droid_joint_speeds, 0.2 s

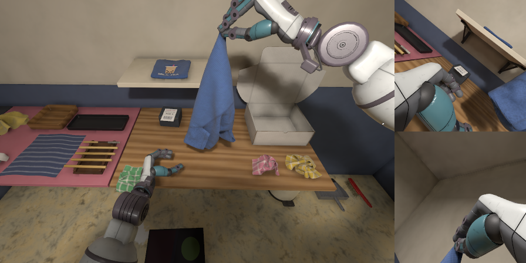R joints 77 59 -49 119 105 -10 -20, 676 -75 1389, 49 76 -43, 23 36 90, 0, tips 20 49 153, 29 61 154, 6 60 154. L joints 5 12 -11 123 4 -36 83, 617 98 919, 58 -73 -36, -78 -62 -1, 60, tips 21 -18 153, 30 -98 154, 6 -98 155. Torso joints 525. Base. Head 0 43. Camera 164 0 1505, 73 0 -68, 0 -100 0

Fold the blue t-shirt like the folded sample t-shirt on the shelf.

[0.08, 0.00, -0.05, -0.01, -0.05, 0.00, 0.09, 1.00, 0.000, 0.000, 0.000, 0.000, 0.000, 0.000, 0.000, 0.000, 0.000, 0.03, 0.25, -0.05, -0.10, 0.38, 0.34, 0.05, 0.59, -0.001, -0.040, 0.000, 0.000, 0.036, 0.000, 0.000, 0.035, 0.000, 0.000, 0.000, 0.000, 0.00, 0.00, 0.00]
